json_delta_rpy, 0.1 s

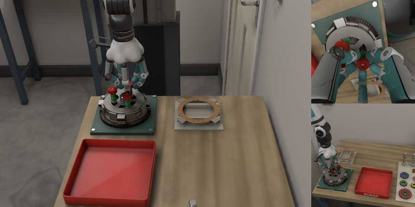R 451 4 952, 0 0 -100, -34 94 0, 29, tips 0 -23 146, 21 -7 146, 12 19 146, -14 18 146, -21 -7 146. Base. Camera 1372 174 1562, -80 -8 -59, -7 100 -5

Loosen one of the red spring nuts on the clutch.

{"arm": {"position": {"x": -0.3, "y": 0.3, "z": 0.3}, "rotation": {"roll": 0.1, "pitch": 0.2, "yaw": -11.4}, "grip": 0.19, "thumb": {"thumb_x": 0.0, "thumb_y": -1.0, "thumb_z": 1.0}, "index": {"index_x": 0.6, "index_y": 0.3, "index_z": 1.0}, "middle": {"middle_x": 0.7, "middle_y": -0.4, "middle_z": 1.0}, "ring": {"ring_x": 0.1, "ring_y": 1.0, "ring_z": 1.2}}}
